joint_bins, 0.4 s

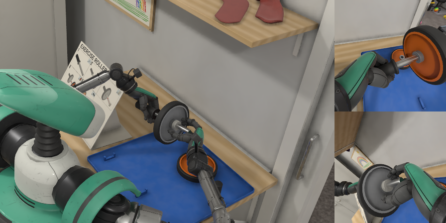R joints 75 59 -84 111 111 5 45, 536 -29 1126, 7 99 -15, 99 -5 14, 52, tips 15 13 124, 24 80 126, 6 80 125, -10 40 64, -21 40 57. L joints 57 39 -36 96 77 -76 42, 541 96 1083, -25 -58 -78, -97 20 17, 0, tips 15 -43 122, 21 -52 123, 5 -47 122, -12 -52 119, -27 -51 109. Torso joints 304. Base. Camera -454 -726 2026, 65 50 -57, 66 -75 10

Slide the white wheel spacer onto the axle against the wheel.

116 131 143 129 118 121 134 134 128 128 128 128 128 128 128 128 128 128 128 129 127 127 130 128 128 128 128 128 128 128 0 128 129 129 128 128 128 128 128 128 128 128 128 128 128 128 128 128 128 128
